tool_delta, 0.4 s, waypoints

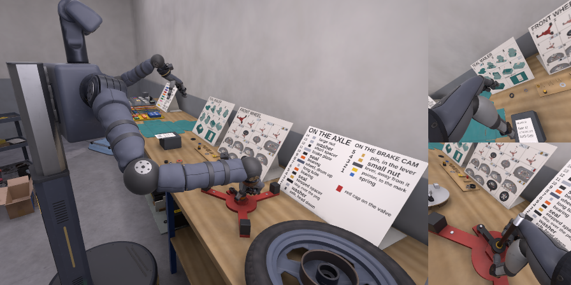R 116 485 762, -24 95 20, 57 -2 82, 28, tips 16 17 106, 16 76 107, 6 43 74, -10 40 66, -21 39 60. L -216 204 1370, 0 100 0, -75 0 -67, 96, tips 15 12 123, 21 -106 124, 4 -106 125, -13 -107 122, -28 -104 102. Base. Camera 523, 1 34 94, 100 -2 0

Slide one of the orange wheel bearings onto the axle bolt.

R503504345500500500499t501500500i500500500m500500499r500500499l500500500
